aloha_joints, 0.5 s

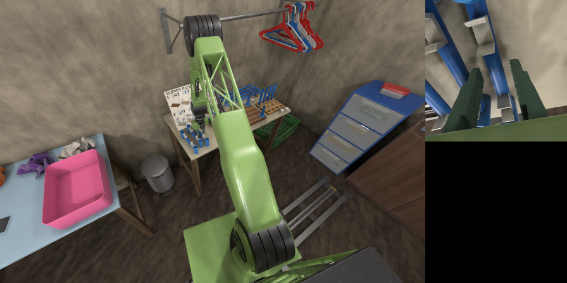R joints 1 55 109 0 16 -14, 821 -18 33, 0 0 -100, 22 -98 0, 38. Torso joints 711. Base. Camera 14 169 890, 62 -22 -75, -33 -95 0
[0.023, 0.966, 1.905, -0.006, 0.275, -0.238, 0.36, 0.711, 0.000, 0.000, 0.000]

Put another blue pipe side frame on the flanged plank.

[0.024, 0.995, 1.901, 0.003, 0.249, -0.251, 0.36, 0.711, 0.000, 0.000, 0.000]
